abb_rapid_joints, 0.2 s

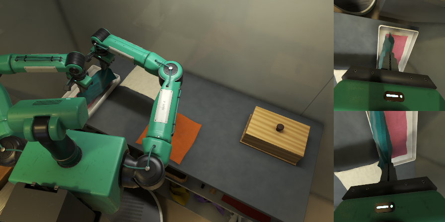R joints 99 5 -90 74 -81 82 -91, 634 113 180, 7 19 -98, 33 92 21, 2. L joints 106 41 -94 122 98 -99 60, 473 173 180, 7 19 -98, 34 92 20, 2. Torso joints 535. Base. Camera -203 -361 1132, 54 9 -84, 16 -99 -1
T_ROB_R: MoveAbsJ [99.2,5.1,-89.5,74.0,-81.4,81.8,-91.1], vmax, fine, tool0;
T_ROB_R: g_MoveTo 2.0;
T_ROB_L: MoveAbsJ [106.5,40.5,-93.6,121.6,98.5,-99.5,60.0], vmax, fine, tool0;
T_ROB_L: g_MoveTo 2.0;
Set_torso [535.1];
Set_base [0.0,0.0,0.0];

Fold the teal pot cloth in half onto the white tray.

T_ROB_R: MoveAbsJ [98.2,2.3,-88.7,70.2,-82.5,78.8,-92.1], vmax, fine, tool0;
T_ROB_R: g_MoveTo 2.4;
T_ROB_L: MoveAbsJ [106.8,43.0,-94.8,121.4,95.9,-101.4,57.3], vmax, fine, tool0;
T_ROB_L: g_MoveTo 2.2;
